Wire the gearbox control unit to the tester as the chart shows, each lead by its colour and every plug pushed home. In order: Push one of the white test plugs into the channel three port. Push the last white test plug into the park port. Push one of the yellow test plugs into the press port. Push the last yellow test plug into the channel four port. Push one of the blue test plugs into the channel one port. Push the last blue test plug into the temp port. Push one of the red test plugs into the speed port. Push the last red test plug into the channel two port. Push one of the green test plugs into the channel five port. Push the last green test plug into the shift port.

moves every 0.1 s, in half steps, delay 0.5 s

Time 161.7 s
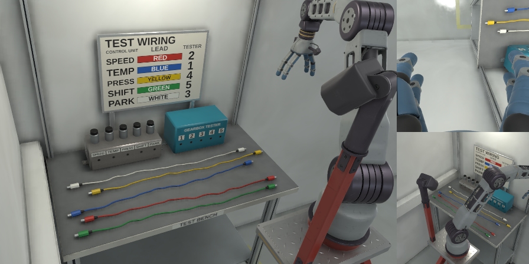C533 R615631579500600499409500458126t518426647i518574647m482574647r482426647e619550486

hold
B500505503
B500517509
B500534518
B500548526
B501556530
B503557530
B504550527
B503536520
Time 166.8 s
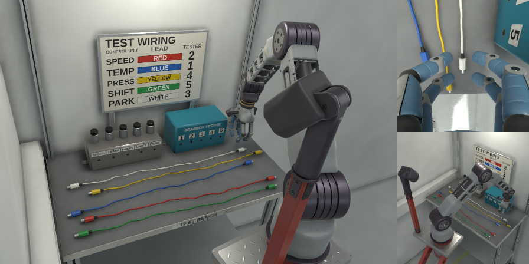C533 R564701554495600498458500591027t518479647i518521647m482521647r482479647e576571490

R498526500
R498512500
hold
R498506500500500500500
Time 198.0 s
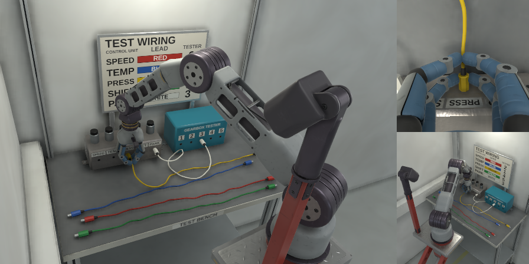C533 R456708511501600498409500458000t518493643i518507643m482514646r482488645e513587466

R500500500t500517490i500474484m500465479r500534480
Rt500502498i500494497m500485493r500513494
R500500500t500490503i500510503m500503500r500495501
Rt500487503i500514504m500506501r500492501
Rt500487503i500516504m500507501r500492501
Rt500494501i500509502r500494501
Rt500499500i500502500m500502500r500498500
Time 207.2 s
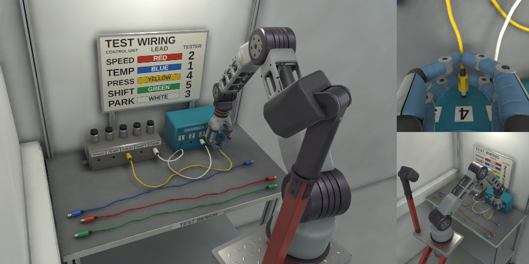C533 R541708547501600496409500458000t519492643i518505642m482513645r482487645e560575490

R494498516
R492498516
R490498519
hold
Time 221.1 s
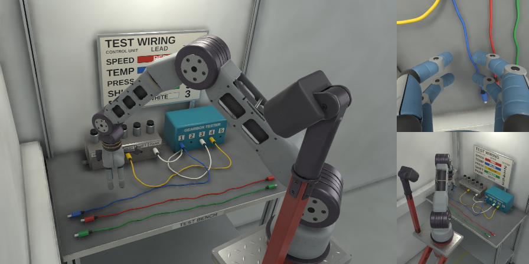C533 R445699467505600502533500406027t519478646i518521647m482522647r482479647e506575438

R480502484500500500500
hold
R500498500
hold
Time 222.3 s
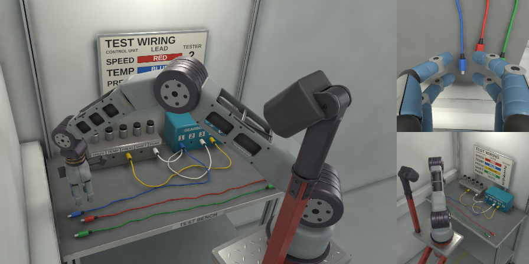C533 R427702452504600503549500413027t519478646i518521647m482522647r482479647e497584431

R502528500t500505500i500495500m500495500r500505500
R500514500m500495500
Rt500504499i500493498m500493498r500507498
Rt500512496i500481493m500481493r500519493
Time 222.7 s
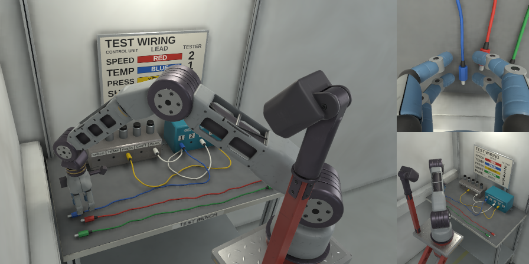C533 R426713452505600503549500413027t519478646i518521647m482522647r482479647e494591432

R500502500t500519492i500473487m500473487r500527487
Rt500525486i500466478m500464477r500537477
Rt500526484i500465475m500458471r500543471
hold
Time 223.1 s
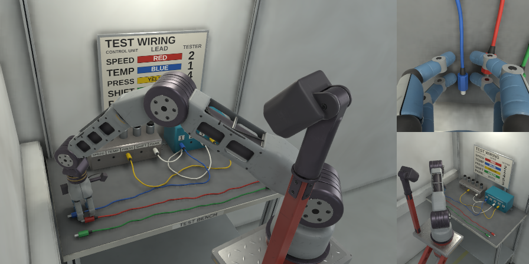C533 R426718452504600503549500413018t519483646i518517647m482518647r482483647e493593432

Ri500466476m500459473
hold
hold
R500476500m500459472
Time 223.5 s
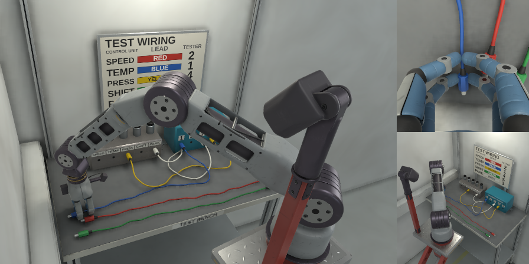C533 R426718452504600503549500413000t519491644i518506643m482513645r482487645e493593432

R500450500498504500500
R503420505498520500500
R508412515500540500500
R517424535500556500500
R527450551500564500500
R532478562498568500500
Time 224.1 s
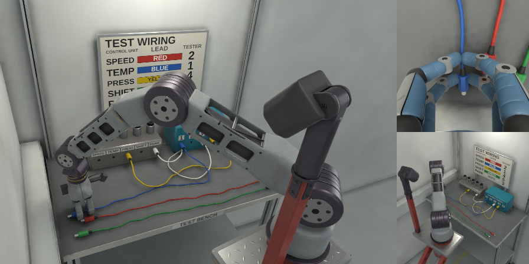C533 R426715452504600503549500413000t519492644i518506643m482513645r482487645e494590432

R531490560498568500500
R530500563500568500500
R531500560500570500500
R531500558500570500500
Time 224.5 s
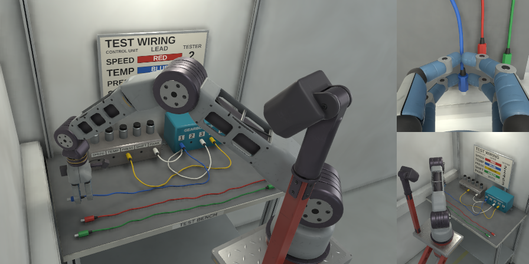C533 R429700457504600501522500402000t519492644i518506643m482513645r482487645e500581435

R531500558500568500500
R531500560500568500500
R533502566500568500500
R533510574500566500500
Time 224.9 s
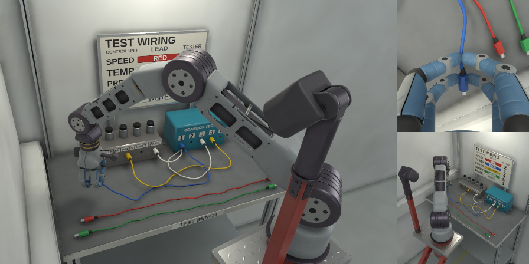C533 R435698469504600499474500403000t519492644i518505643m482513645r482487645e504579442

R530520579500560500500
R520534571500544500500
R508540556500526500500
R497542540
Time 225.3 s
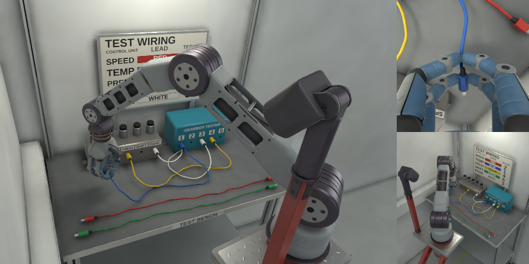C533 R441698481503600497432500427000t519492644i518505643m482513645r482487645e508579449

R496532528
R498518515
hold
hold
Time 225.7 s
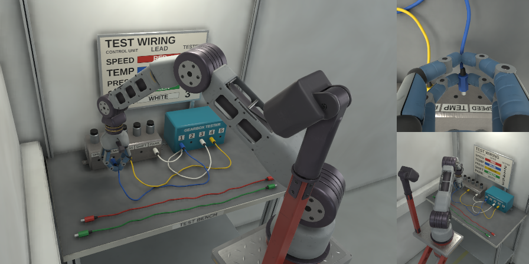C533 R446701494502600496411500454000t519492644i518505643m482513645r482487645e509582456

hold
hold
R497498505
R496498509
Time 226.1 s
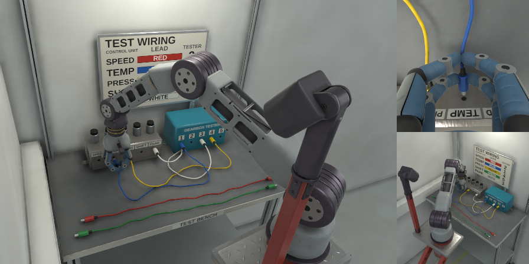C533 R445708500502600496409500458000t519492644i518505643m482513645r482487645e508589460

R495498512502500500500
R494498510
R494498510
R497500511
R495502512
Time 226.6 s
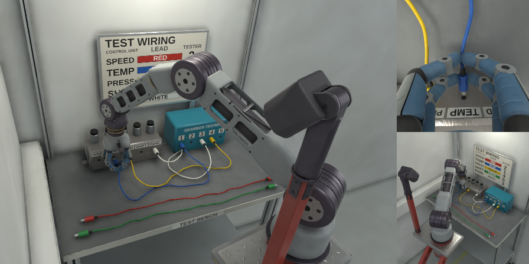C533 R445708501502600496409500458000t519492644i518505643m482513645r482487645e508589461

R493500512m500460473
R493498514
R493496514
R494498516
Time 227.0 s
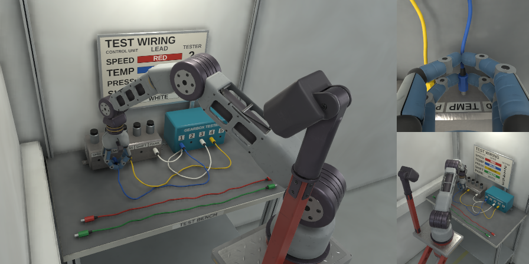C533 R444707503502600497409500458000t519492644i518505643m482511644r482488645e507591461

R492498516500500502500
R493498514
hold
hold
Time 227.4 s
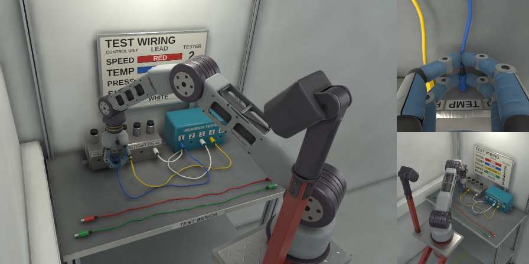C533 R443707505502600496409501458000t519492644i518505643m482510644r482489645e507593462

R499500504i500466475
R500500500r500542470
R501500498
R503500495m500460472
hold
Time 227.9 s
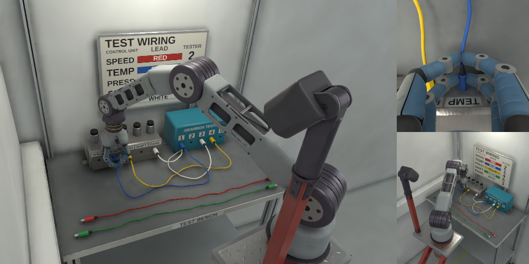C533 R443707506502600496409500458000t519492644i518505643m482511645r482488646e507593463

hold
R500500500i500467476r500542470
R500500502t500517491i500476485m500468482r500533480
Rt500502499i500496498m500489495r500512494
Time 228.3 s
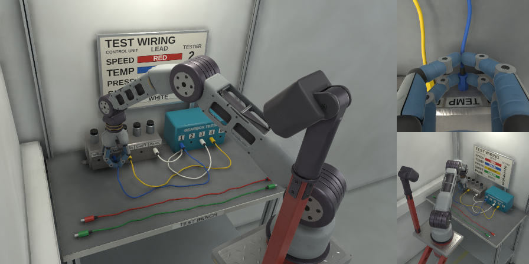C533 R443707505501600497409500458000t519492644i518505643m482512645r482488646e507592462

Rt500490503i500513504m500505501r500496500
R500502500t500488503i500515504m500508501r500493500
Rt500488502i500517503m500508501r500493500
Rt500495501i500508501m500506501
Ri500502500m500502500r500498500
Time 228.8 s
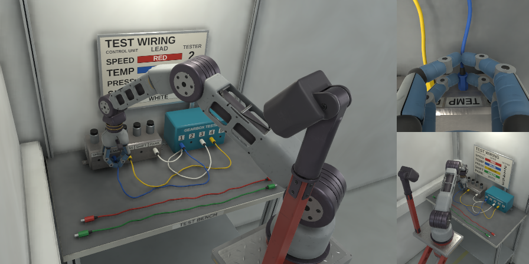C533 R443707505501600497409500458000t519491644i518505643m482512645r482487646e507592462

Rt500501500m500499500r500501500
R502486493t500499500i500501500m500501500r500499500
R508464484i500501500m500501500
R513448460500492500500m500501500
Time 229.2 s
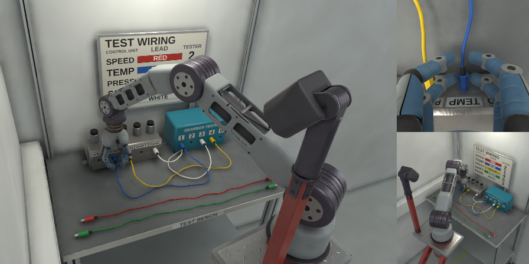C533 R443707506501600496409500458025t519479647i518520647m482520646r482480646e507593463

R520452431500478500500
R518468413500460498500
R508486416500444498500
R495500423500434498500
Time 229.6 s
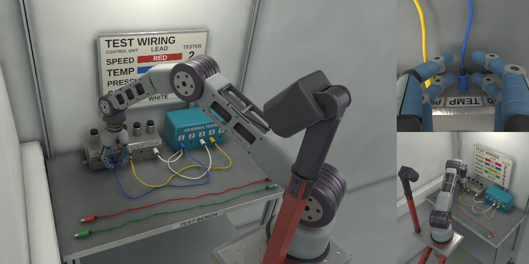C533 R444704504501600496409500458027t519479647i518521647m482521647r482479646e508590461

R491504430500430498500
R488504435500428498500
R485506440500428500500
R487504437500430500500
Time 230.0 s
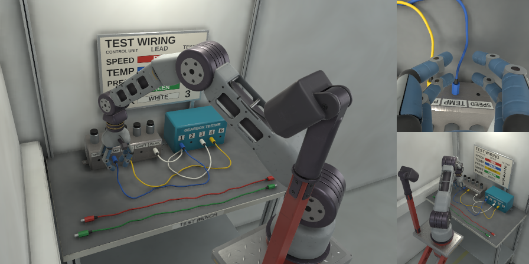C533 R447698489503600497422500437027t519478647i518522647m482521647r482478646e510578452

R487504437500430498500
R486504435500430498500
R485506432500430498500
R484504428500436500500
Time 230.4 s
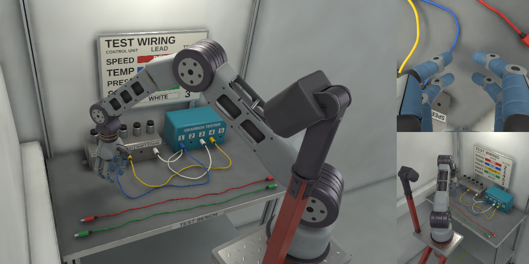C533 R444698476504600499462500408027t519478647i518522647m482521647r482478646e508576445

R484504426500444500500
R486504433500460500500
R488504443500480500500
R491502463500494500500
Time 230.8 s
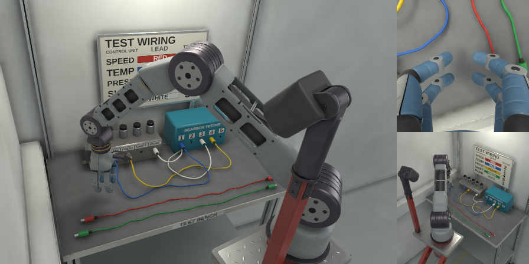C533 R442699463505600501510500400027t519478647i518522647m482521647r482478646e506575437

R496500483
hold
R500500500498500500500
hold
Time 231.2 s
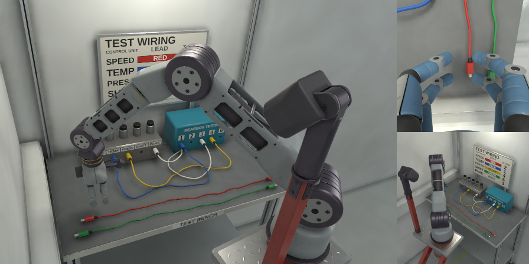C533 R439700450505600503538500408027t519478647i518522647m482521647r482478646e504574430

hold
R500520502
R501542504
R501560504
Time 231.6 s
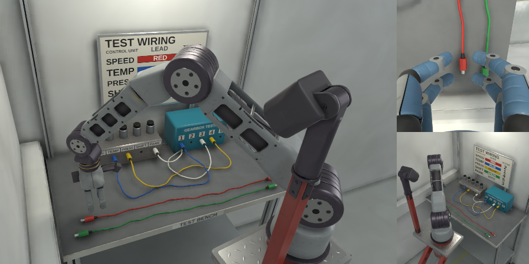C533 R438700447505600503539500408027t519478647i518522647m482521647r482478646e503574428

R502560501
R500554500
R500546500t500502500i500498500m500498500r500501500
R498532500t500506500i500495500m500495500r500504500
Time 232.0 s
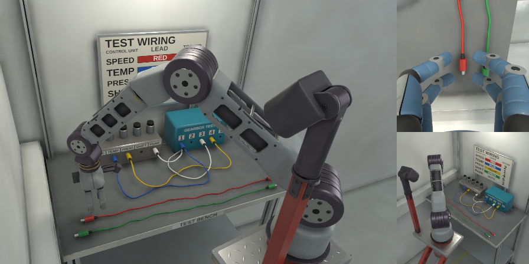C533 R438704448505600502539500408027t519478647i518522647m482521647r482478646e502576429

R500522500
R500510500i500496500m500496500r500504500
Rt500503499i500496499m500496499r500504499
Rt500500499i500499500m500499500r500503500
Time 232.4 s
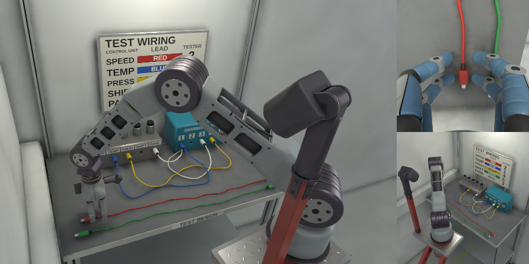C533 R439715448505600502539500408027t519478647i518521647m482521647r482478646e498583430

Rt500502500i500499500m500498500r500501500
Rt500504500i500496500m500496500r500503500
Rr500504500
Rt500505500i500495500m500495500
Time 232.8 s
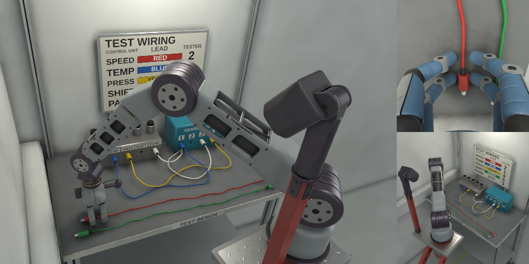C533 R439718448505600502539500408016t519484647i518516646m482517646r482483646e497584431

Rt500504500i500496500m500499500r500499500
Rt500504501i500496501m500500499
Rt500504500i500496500m500500499
Rt500505500i500495500
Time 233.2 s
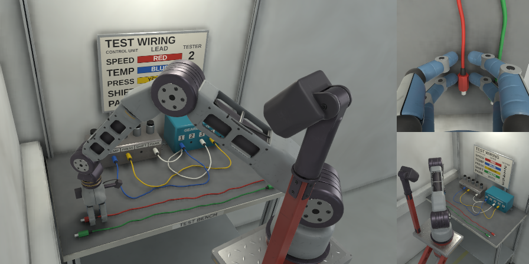C533 R439718448505600502539500408009t519488646i518513646m482516647r482484646e497584431

Rt500506499i500493499
Rt500506499
Rt500503499i500497499
Rt500515492i500479489m500482493r500518493
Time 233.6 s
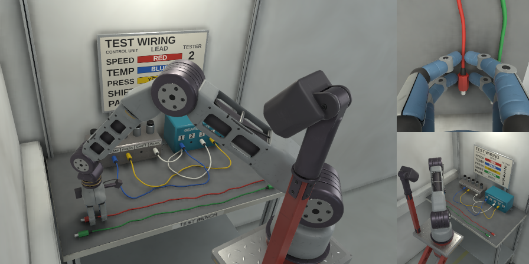C533 R439718448505600502539500408002t519492647i518510647m482517646r482484646e497584431

Rt500527484i500463476m500466482r500534482
Rt500535475i500454463m500457471r500543470
Rt500533476i500455464r500542471
Rt500532477
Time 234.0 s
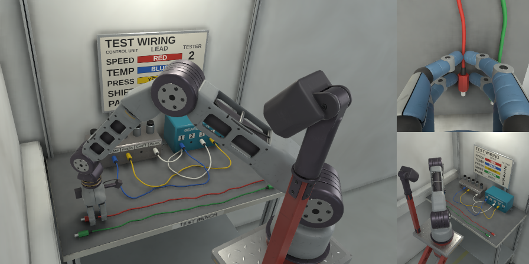C533 R439718448505600502539500408001t519493648i518509648m482517646r482483646e497584431

Rm500460473
hold
hold
Ri500457465
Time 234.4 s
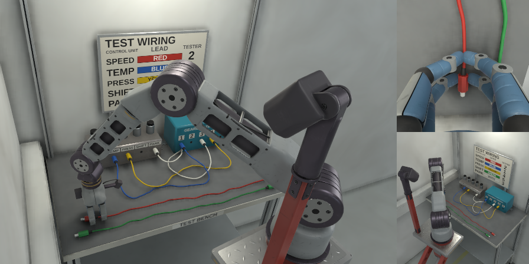C533 R439718448505600502539500408000t519496647i518506647m482513645r482487645e497585431

hold
hold
R500482500
R500458500
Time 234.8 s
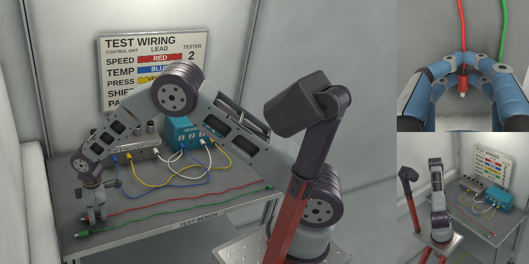C533 R439718448505600502539500408000t519496646i518506647m482513645r482487645e497585431

R499428506500516500500
R499412515500536498500
R498420535500554498500
R497448554500564498500
R496476569500570498500
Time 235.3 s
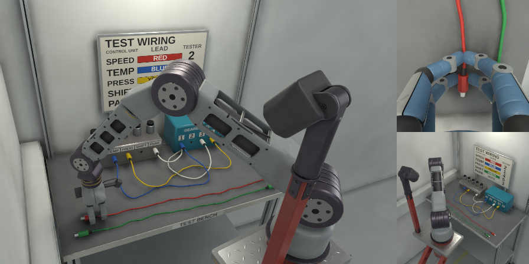C533 R439716448505600502539500408000t519496646i518506647m482513645r482487645e497584431

R494490569500572498500
R496498569500572498500
R496502569500572500500
R496500569500570500500
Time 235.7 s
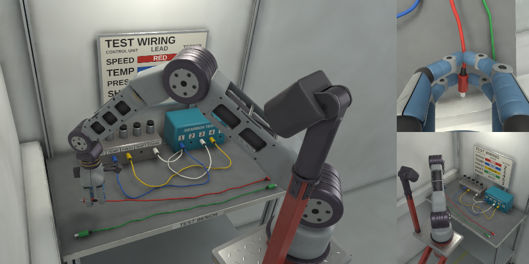C533 R438700454506600500507500400000t519496646i518506647m482513645r482487645e503575433

R495500571500570498500
R494506578500570498500
R491516582500568500500
R488530577500552500500
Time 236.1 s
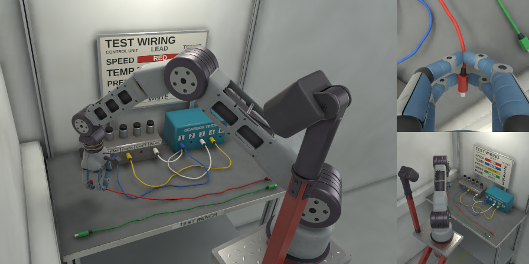C533 R437698468506600497458500409000t519496646i518506647m482513645r482487645e504579441

R487540565500534500500
R487542548500516500500
R490534533
R492520518
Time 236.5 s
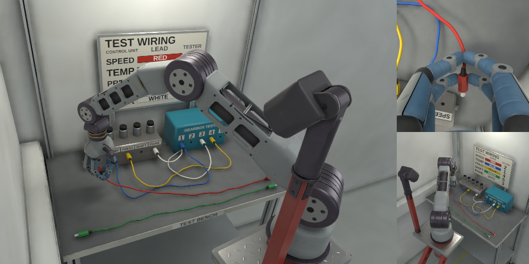C533 R436700483505600494420500439000t519496646i518506647m482513645r482487645e504586450

R498510509
hold
hold
hold
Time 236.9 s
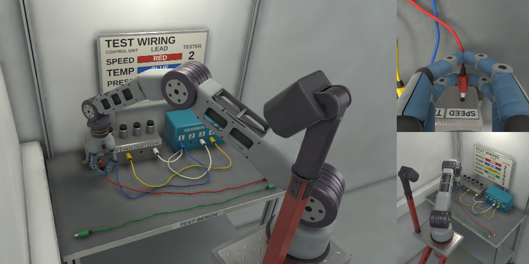C533 R433707494504600493412500453000t519497646i518506647m482513645r482487645e501597457

R498498500
R495500505500502500500
R494500508500504502500t500530479
R494500510
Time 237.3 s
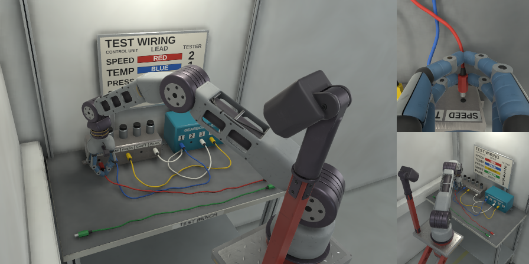C533 R433709495504600493412500453000t519497646i518506647m482513645r482487645e501598458

R494498510
R495498512
R494496510
R494494510
R495494512
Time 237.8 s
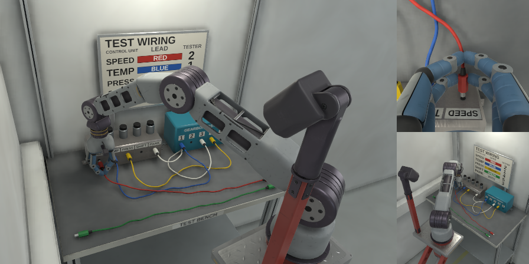C533 R432708496503600493411500454000t519497646i518507647m482513645r482487645e501599458

R493494514
R493496514
R492496516
R492494518
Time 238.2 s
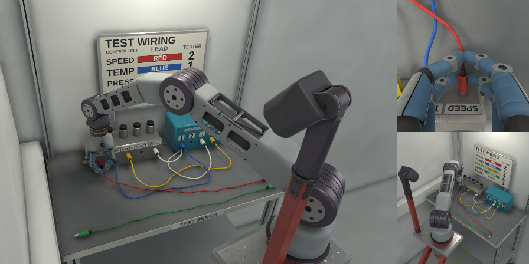C533 R431708498503600493411500454000t519497646i518507647m482513645r482487646e501600459

R492494518
R495494512
hold
R496496507
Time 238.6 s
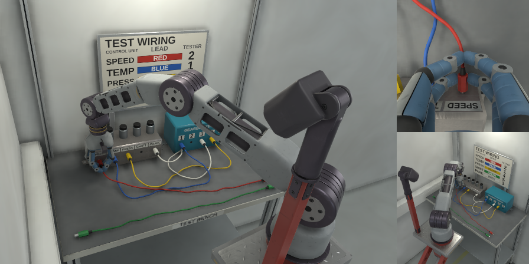C533 R431708499504600492411500454000t519497646i518507647m482513645r482486646e500603460

R499496502
R500496500
R501496498
hold
hold
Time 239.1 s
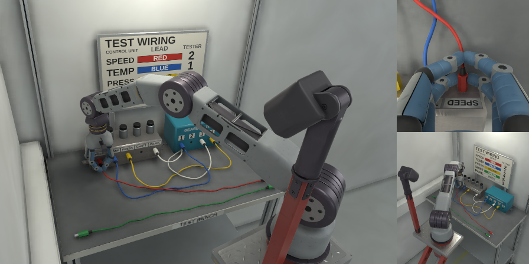C533 R430708500504600492411500454000t519497646i518507647m482513645r482487646e500604460

R500498500
R500498502t500524483i500463472m500465478r500536477
Rt500506494i500484489m500483492r500519491
Rt500488500i500507498m500502500r500499499
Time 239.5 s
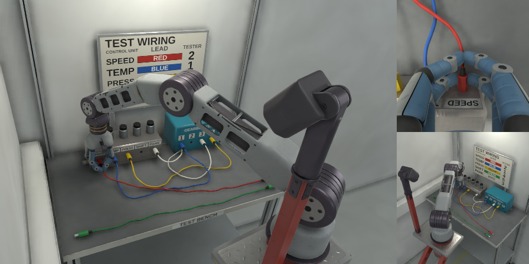C533 R430708500503600493411500454000t519497646i518507647m482513645r482487646e501602460

Rt500483501i500513500m500507502r500494501
Rt499482503i500517502m500508502r500494501
Rt499490502i500512503m500507502r500494501
Rt500498500i500504501m500503500r500497500
Rm500500499r500499500
R502486493t500500499i500501500m500500499r500499500
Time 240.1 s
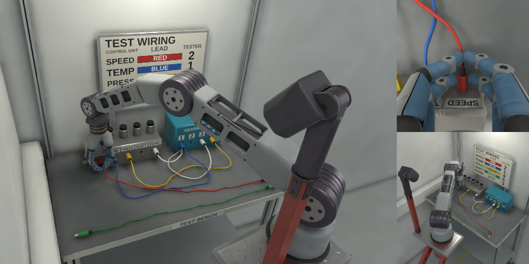C533 R430708500503600493411500454000t519492644i518507644m482514645r482485646e501602460

R510460481t500499500
R533444465500504500500i500501500
R566452451500510500500
R603470456500518498500
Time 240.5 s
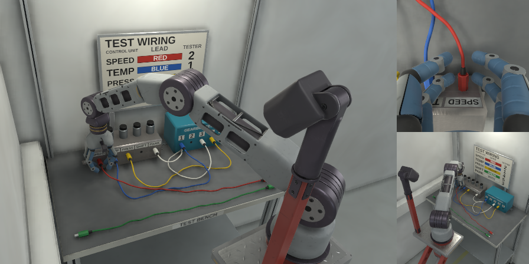C533 R430707500503600493411500454026t518479647i518521647m482521647r482479647e501602460

R628486477500528498500
R645498502500538500500
R649502513500544500500
R649502519500550498500
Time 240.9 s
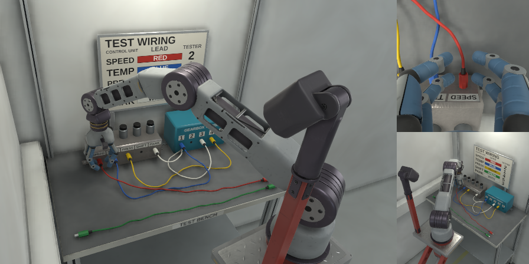C533 R435700495503600493410500456027t518479646i518522647m482521646r482479647e505588456

R647504519500556498500
R649504519500560498500
R649502519500562500500
R649502521500564498500
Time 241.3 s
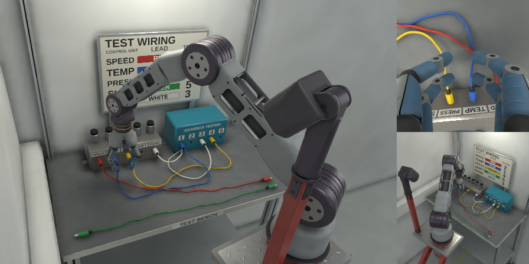C533 R461697491501600494403499476027t518478646i518522647m482521646r482479647e520570456

R649502521500564498500
R649504519501564498500
R649504519501562498500
R649502519501560498500
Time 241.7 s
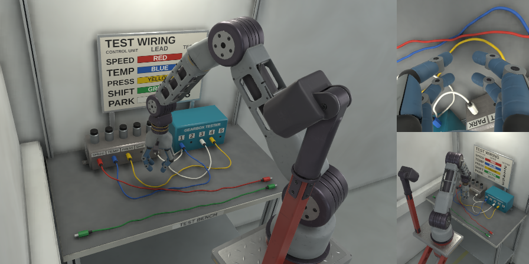C533 R490698495499600493401500515027t518478646i518522647m482521646r482479647e535560459

R649504519500558498500
R647502519500552498500
R645504520500546498500
R640502517501540498500
